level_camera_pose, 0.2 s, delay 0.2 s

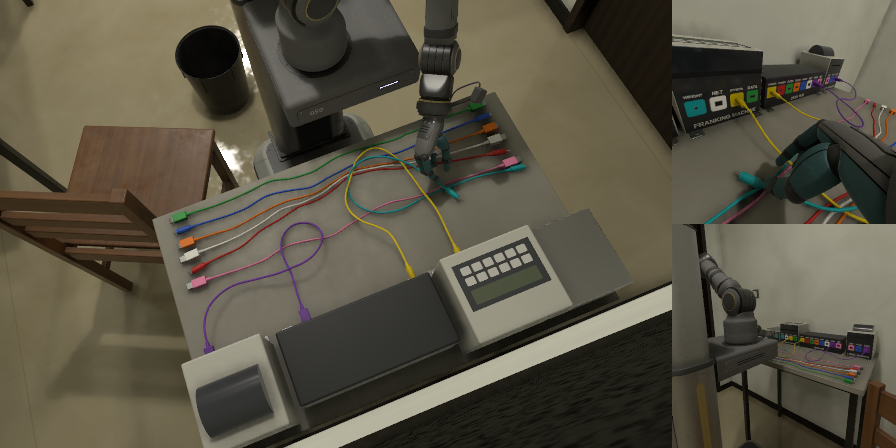R 162 921 447, 42 82 -40, -69 0 -72, 8, tips 12 24 104, 13 54 106, 6 36 62. Base. Camera 974, -5 94 35, 100 5 0
R541730362542582460431500428008t500500500i500500500m500500500 B500500500

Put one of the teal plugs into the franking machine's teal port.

R543734359541582461432499427008t500500501
